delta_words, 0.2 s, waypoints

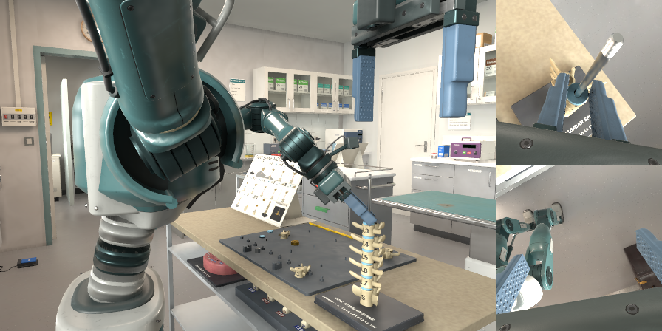R 155 -22 354, 0 100 0, 31 0 -95, 110. L 245 177 694, 69 71 -18, -25 0 -97, 22. Base. Camera 1233, 0 10 100, 100 1 0

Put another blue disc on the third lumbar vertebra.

R right 0 L down 1 open 14 B500500500
